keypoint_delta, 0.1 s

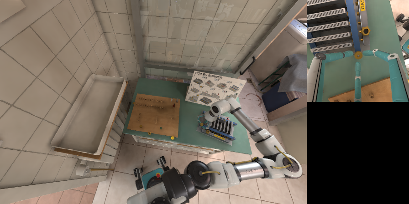R 399 911 323, 0 100 0, -90 0 -44, 31, tips 0 -22 199, 19 11 199, -19 11 199. Base. Camera 991, 0 86 50, 100 1 0

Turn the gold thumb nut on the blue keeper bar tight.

R500499500495501499504501502t500501500i499499500m501500500 B500500500
